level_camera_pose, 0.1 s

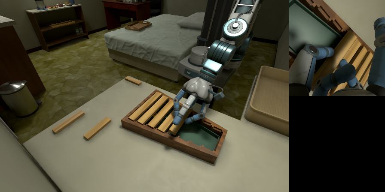R 143 431 408, -44 83 -34, -79 -18 59, 23, tips 0 -22 159, 107 0 151, 0 20 159, 23 0 98. Base. Camera 507, -1 63 78, 100 1 0
R536608352456583466421482559023t500500500i500500500m500500500r500500500 B500500500

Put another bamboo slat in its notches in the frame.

R536608352457584467421483559008t500507497i499500500m500489495
